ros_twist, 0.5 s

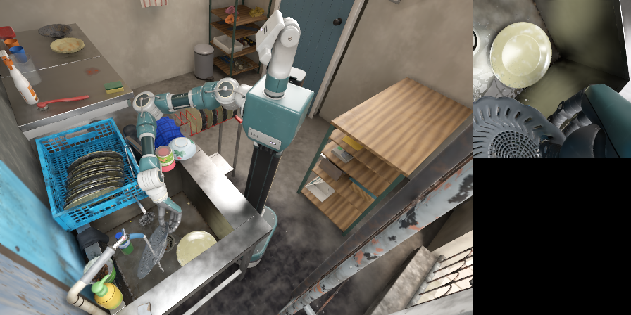R 495 -175 326, 70 27 -66, -71 42 -57, 0, tips 16 42 123, 22 58 125, 2 49 125, -12 49 122, -28 52 110. Base. Camera 771 194 1251, -61 -26 -75, -48 87 9

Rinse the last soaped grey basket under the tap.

twist: {linear: {x: -0.094, y: -0.043, z: 0.114}, angular: {x: 0.75, y: 0.33, z: -0.41}}
gripper: {position: 0.000}
thumb: {thumb_x: 0.003, thumb_y: 0.017, thumb_z: -0.010}
index: {index_x: -0.001, index_y: -0.009, index_z: -0.006}
middle: {middle_x: 0.002, middle_y: -0.004, middle_z: -0.003}
ring: {ring_x: 0.000, ring_y: 0.000, ring_z: 0.000}
little: {little_x: 0.000, little_y: 0.000, little_z: 0.000}
cmd_vel: {linear: {x: 0.000, y: 0.000}, angular: {z: 0.000}}
